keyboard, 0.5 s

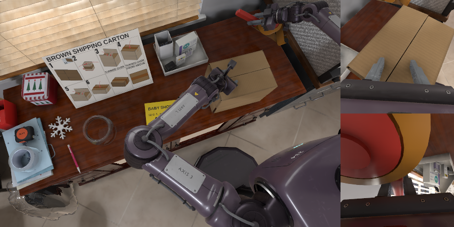R 405 905 741, -70 62 34, -30 18 -94, 22. L 258 853 404, 51 70 50, 69 1 -72, 56. Base. Camera 1065, 0 96 27, 100 0 0

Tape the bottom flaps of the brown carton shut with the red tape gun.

R> x22 L> a11 f1 w4 q5 B 0 34 -4.9
